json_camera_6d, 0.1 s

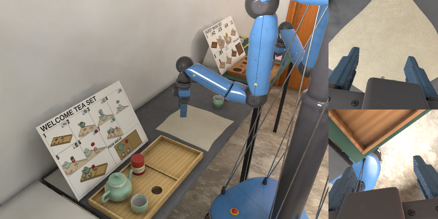R 666 -262 1806, -1 82 57, 86 -29 43, 94. L 84 0 1419, -1 85 53, -6 -53 85, 76. Base. Camera 863, 1 -84 -54
{"right": {"position": [0.666, -0.262, 1.806], "rotation": [-0.515, -0.494, 0.701, 0.857, -0.289, 0.426], "gripper": 0.094}, "left": {"position": [0.084, 0.000, 1.419], "rotation": [-0.998, 0.020, -0.055, -0.057, -0.529, 0.847], "gripper": 0.076}, "base": [0.000, 0.000, 0.000]}

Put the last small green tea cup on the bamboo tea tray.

{"right": {"position": [0.666, -0.262, 1.806], "rotation": [-0.515, -0.494, 0.701, 0.857, -0.288, 0.427], "gripper": 0.094}, "left": {"position": [0.114, -0.023, 1.458], "rotation": [-0.998, 0.023, -0.052, -0.057, -0.537, 0.842], "gripper": 0.076}, "base": [0.000, 0.000, 0.000]}
